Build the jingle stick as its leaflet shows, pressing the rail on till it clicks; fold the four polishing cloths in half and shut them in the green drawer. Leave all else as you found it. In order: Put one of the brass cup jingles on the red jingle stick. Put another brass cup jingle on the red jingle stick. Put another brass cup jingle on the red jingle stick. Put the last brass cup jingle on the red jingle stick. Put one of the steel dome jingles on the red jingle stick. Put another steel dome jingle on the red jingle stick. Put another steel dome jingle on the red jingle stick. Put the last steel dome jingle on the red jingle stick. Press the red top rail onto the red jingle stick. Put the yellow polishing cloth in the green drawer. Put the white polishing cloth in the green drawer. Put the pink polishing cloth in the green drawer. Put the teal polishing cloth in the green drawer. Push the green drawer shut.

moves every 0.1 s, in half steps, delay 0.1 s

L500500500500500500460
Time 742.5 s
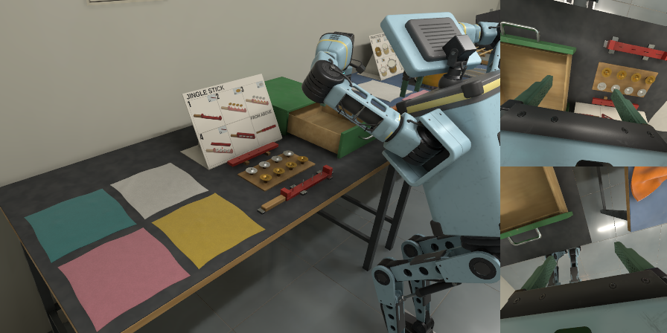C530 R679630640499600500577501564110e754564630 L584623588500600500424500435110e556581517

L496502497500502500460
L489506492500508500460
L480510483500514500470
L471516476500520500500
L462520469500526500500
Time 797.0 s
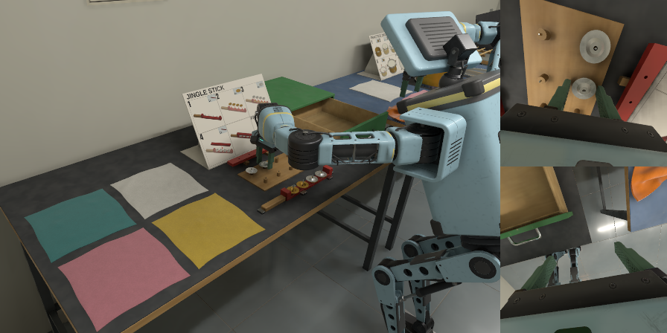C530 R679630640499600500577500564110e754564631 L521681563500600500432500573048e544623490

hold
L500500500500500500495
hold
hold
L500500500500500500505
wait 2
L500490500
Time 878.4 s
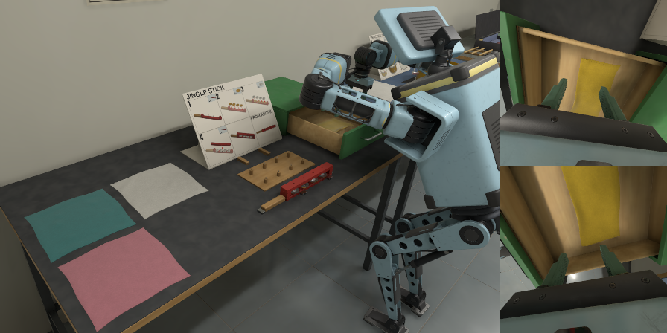C530 R626645656499600501432498573060e696598689 L592645624499600501432498573060e560598553

R509460491e505474495 L507460491
R505472493500500500500 L505472493
R503486496 L504486497
L502496500
hold
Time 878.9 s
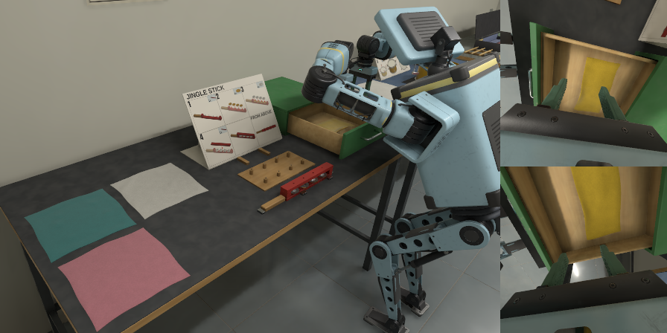C530 R628637654500600501432499573060e696594688 L594637622500600500432500573060e561594553

R500500500
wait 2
B500502500
B500504500
L498500498 B501506500
R500500500 B501507500
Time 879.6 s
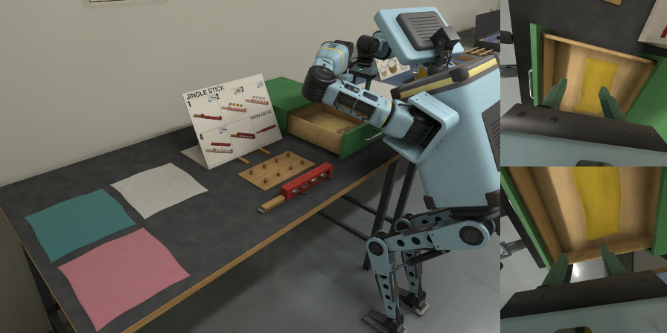C530 R627637653500600501432499573060e695594687 L593637621500600500432500573060e560594552

B501509500
B501510500
B501512500
B501514500
B501516500
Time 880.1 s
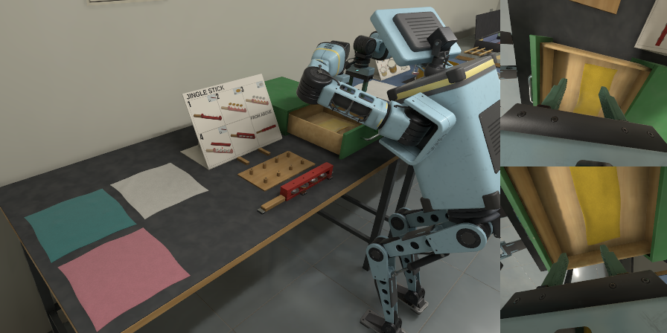C530 R623637650500600501432499573060e692594684 L589637618500600500432500573060e556594549

B502517499
B502518499
B502520500
B502521500
B502523500
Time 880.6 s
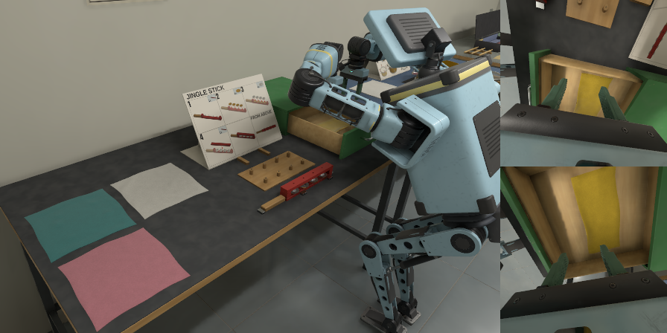C530 R614637643500600501432499573060e683594677 L580637611500600500432500573060e547594542

B502525500
B502526500
B502527499
B503529499
B503530500
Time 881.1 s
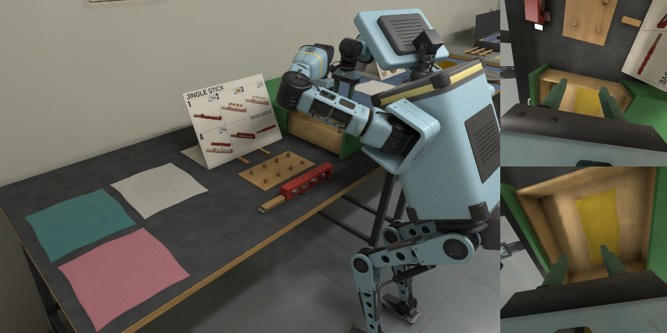C530 R603637634500600501432499574060e671594668 L569637602500600500432500573060e535594533

B503531500
B503532500
B503533499
B503534499
B503535500
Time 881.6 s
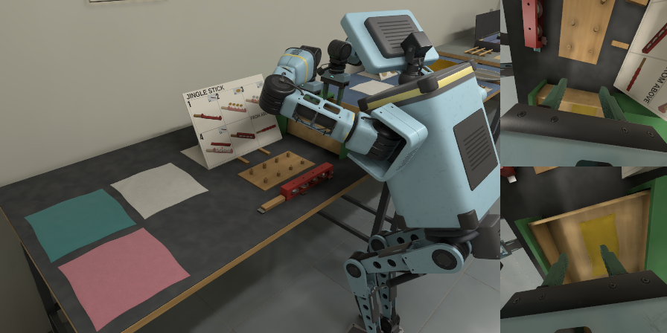C530 R590637624500600501432499574060e660594659 L556637592500600500432500573060e524594524

B503535500
B504536500
B504537499
B503538499
B503539500
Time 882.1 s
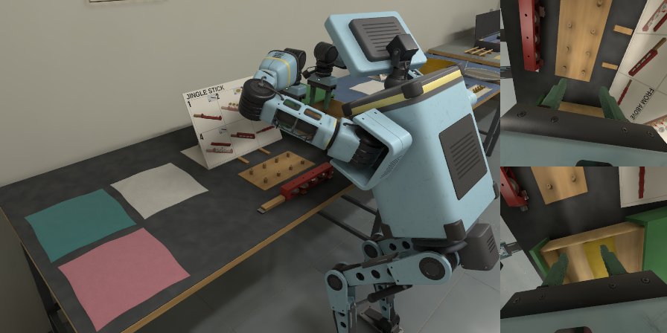C530 R574637612500600501432500574060e645594647 L540637580500600500432500573060e509594512

B504540500
B504539499
B504539499
B504540500
B503540500
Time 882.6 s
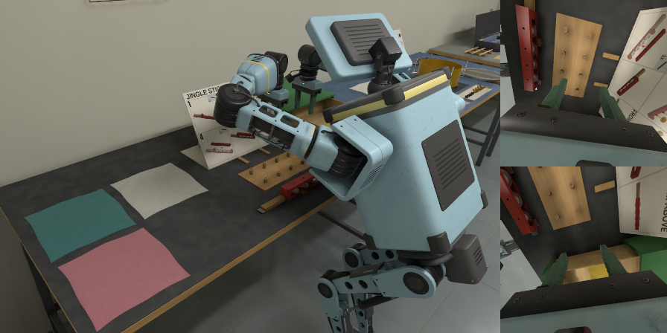C530 R556637598500600501433499574060e624594631 L521637565500600500432500573060e488594497

B503541499
B504541499
B504541500
B504540500
B504540499
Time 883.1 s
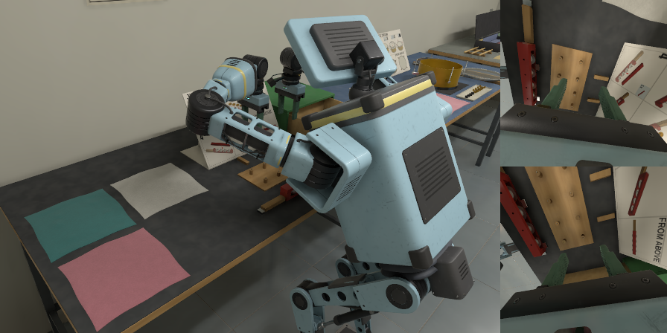C530 R538637584500600501433499574060e607594617 L503637551500600500432500574060e470594483

B504540499
B503540500
B503540500
B504539499
B504538499
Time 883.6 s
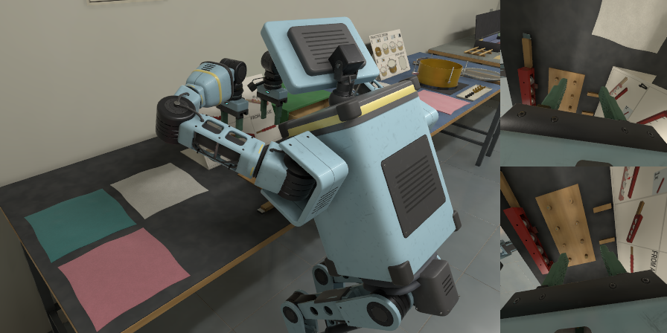C530 R523637571500600501433499574060e593594606 L488637539500600500432500574060e456594472

B503538500
B503537500
B504536500
B504536499
B503535499
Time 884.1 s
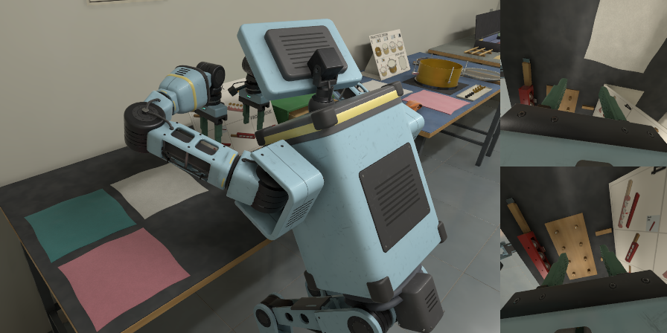C530 R505637558500600501433499574060e574594591 L470637526500600500433500574060e436594457

B503534500
B503532500
B503531499
B503531499
B503530500
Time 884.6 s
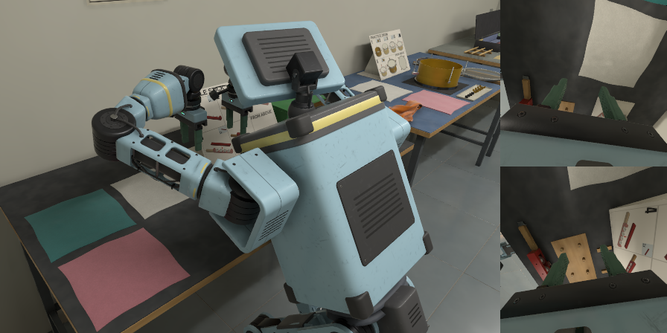C530 R491637547500600501433499574060e560594580 L456637515500600500433500574060e422594447

B502528500
B502527500
B502526500
B502524500
B502522499
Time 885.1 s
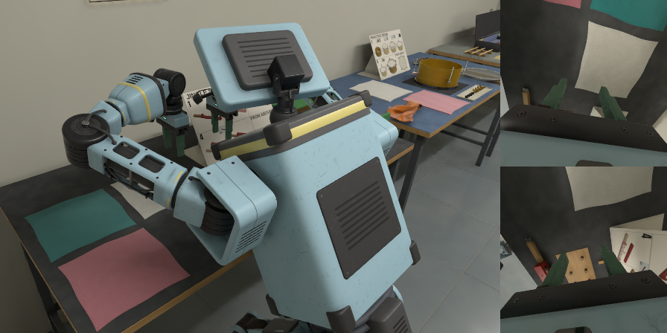C530 R479637538500600501433499574060e548594571 L444637506500600500433500574060e411594438

B502521499
B502520500
B502519500
B502517500
B501515500
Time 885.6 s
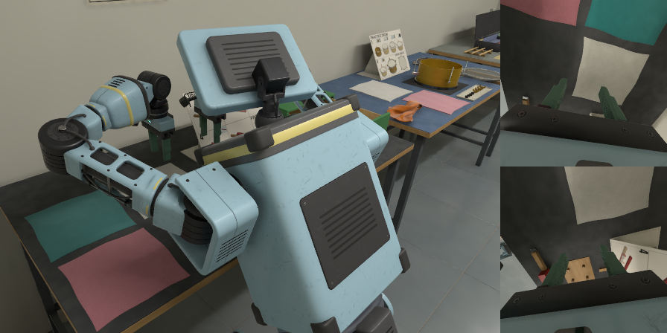C530 R471637532500600501433499574060e540594564 L436637500500600500433500574060e402594431

B501513500
B501511500
B501510500
B501509500
B501507500
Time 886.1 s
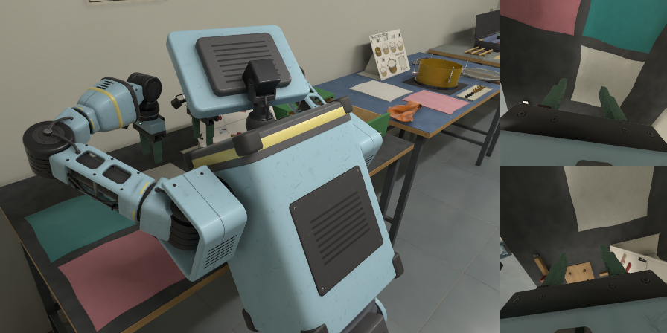C530 R466637528500600501433499574060e535594560 L431637496500600500433500574060e397594428

B501505500
hold
B500501500
hold
hold
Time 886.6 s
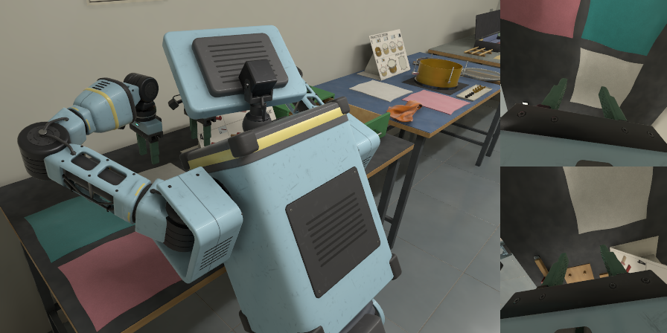C530 R465637527500600501433499574060e534594560 L430637495500600500433500574060e396594427

hold
hold
R495510505 L495510505
R489520511 L489520509
R480534517 L478536517
R471546522 L471548522
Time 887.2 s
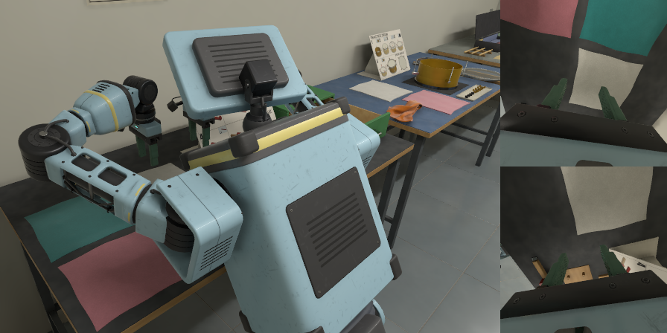C530 R462641529500600501433500574060e533597560 L428641497500600500433500574060e396597428

R464558528 L466558528
R462564529500498500500 L462562531500498500500
R462566531e478532497 L462566531e500530514
R461566533e479530493 L462566531e500528516
R461566533500500502500e477534493 L462566531e502534516
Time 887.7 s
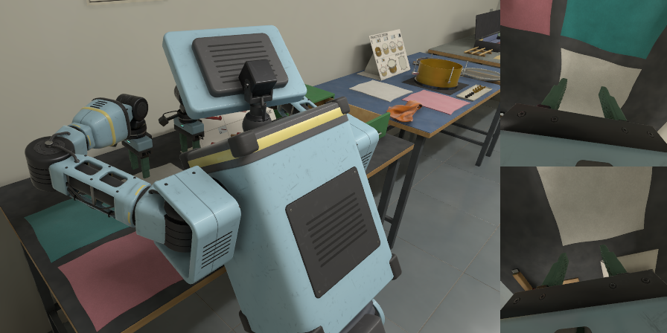C530 R452658538501600500432500574060e526606559 L417659505500600500432500574060e395606432

R462568531e475536491 L462568531e504532519
R466570526 L466570528
R473572523500498500500 L473572521
R484564512 L484566512
R494554503 L493554505500498500500
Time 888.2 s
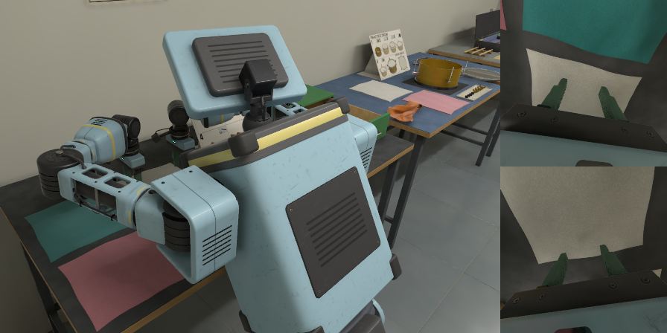C530 R444676544501600500432500573060e521615557 L410676512500600500432500574060e396614436

R500538500 L500538502
R500526500 L500524500
R500512500 L500512500
R500504500
L500500500
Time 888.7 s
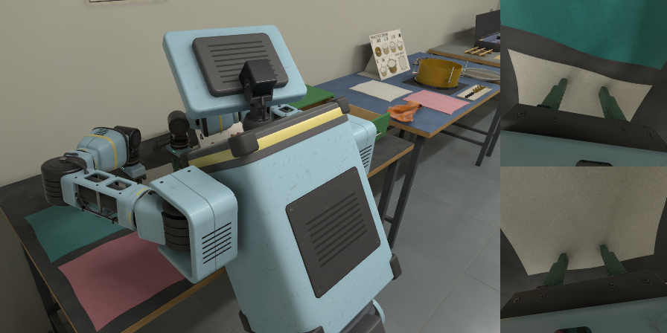C530 R444683544500600500432500573060e520620556 L409684512500600499432501573060e397619437

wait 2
R500502500 L500502500
R500504500 L500506500
R500506500 L500508500
R500508500 L500506500
L500506500
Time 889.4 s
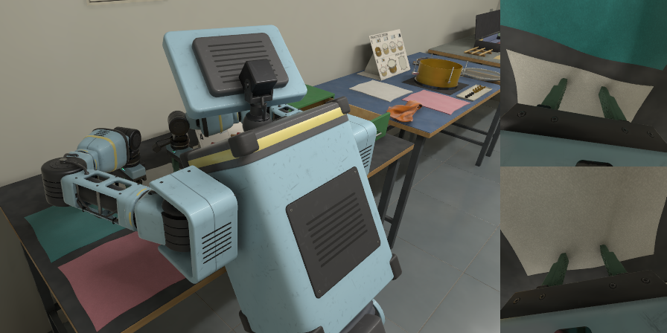C530 R444684545500600500432500573060e520620556 L409685512500600500432500573060e397620437

L500508500500500500497
L500508500500500500490
hold
L498508500500500500509
hold
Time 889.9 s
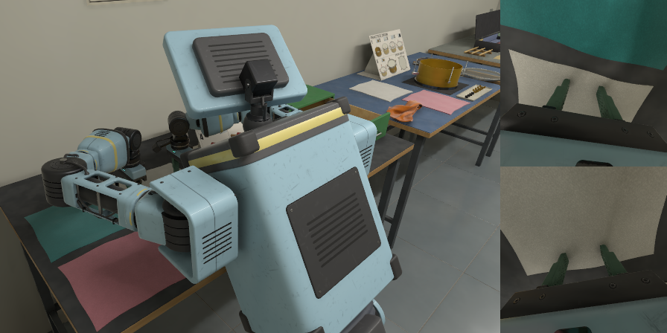C530 R444684545500600501432499573060e520620556 L410685512500600500432500573051e397620437

hold
L500508500
hold
hold
R500506500500500500490 L500508500500500500490
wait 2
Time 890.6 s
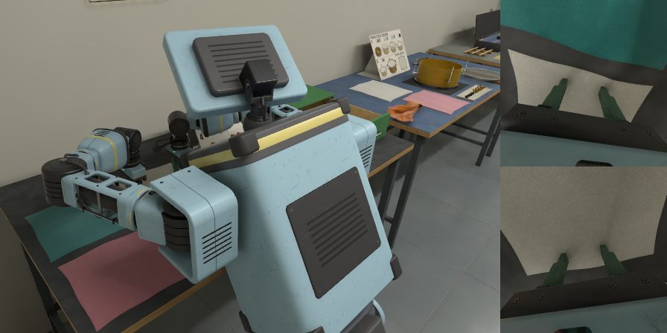C530 R444684545500600501432499573060e520620556 L409685512500600500432500573053e397620437

R500508502 L498506500
R500508502498500500490 L498506500500500500492
hold
hold
R500508500500500500500 L498508500
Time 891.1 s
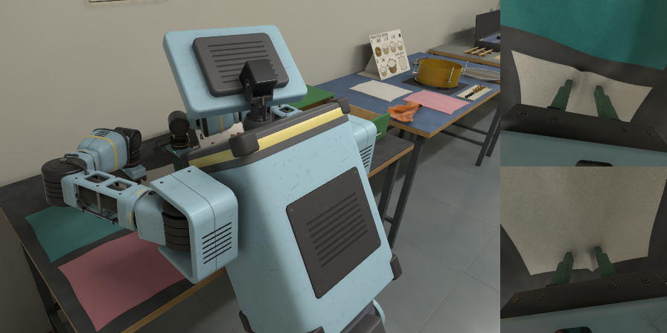C530 R444684545500600500432500573041e520621556 L409685512500600500432500573043e397620437

R500506500500500500492 L498508500500500500490
hold
R500508500
hold
R500508500500500500490 L498506502500500500490
hold
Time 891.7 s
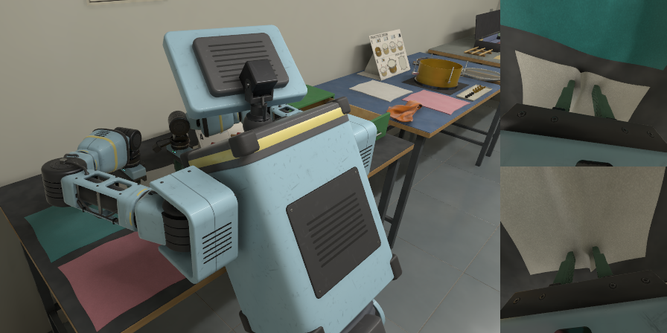C530 R444684544499600501432499573024e520621556 L409685512500600500432500573024e397620437

L500508500
hold
R500506502500500500490 L498508500500500500490
hold
hold
R502508500 L498506500
